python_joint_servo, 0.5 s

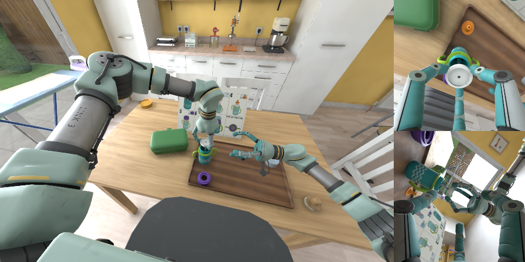R joints 46 42 -58 86 -47 66 68, 494 -69 172, -3 100 0, 0 0 100, 93, tips 0 -55 146, 47 27 147, -47 27 147. L joints 106 17 -115 92 -98 83 14, 514 59 156, 0 0 -100, 86 -51 0, 47, tips 0 31 146, 28 -16 146, -27 -16 146. Torso joints 320. Base. Camera 107 16 610, 71 15 -69, 21 -98 0
right.servo_j([0.800, 0.736, -1.010, 1.500, -0.825, 1.159, 1.186])
right.gripper.move(0.093)
right.move_thumb(0.000, -0.055, 0.146)
right.move_index(0.047, 0.027, 0.147)
right.move_middle(-0.047, 0.027, 0.147)
left.servo_j([1.855, 0.291, -2.008, 1.604, -1.715, 1.448, 0.253])
left.gripper.move(0.047)
left.move_thumb(0.000, 0.031, 0.146)
left.move_index(0.028, -0.016, 0.146)
left.move_middle(-0.027, -0.016, 0.146)
torso.move(0.320)
base.move(0.000, 0.000, 0.000)

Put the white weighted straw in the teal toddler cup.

right.move_thumb(0.000, -0.054, 0.146)
right.move_index(0.048, 0.027, 0.147)
left.servo_j([1.813, 0.289, -2.021, 1.602, -1.743, 1.413, 0.277])
left.gripper.move(0.032)
left.move_thumb(0.000, 0.021, 0.143)
left.move_index(0.013, -0.009, 0.141)
left.move_middle(-0.013, -0.008, 0.141)
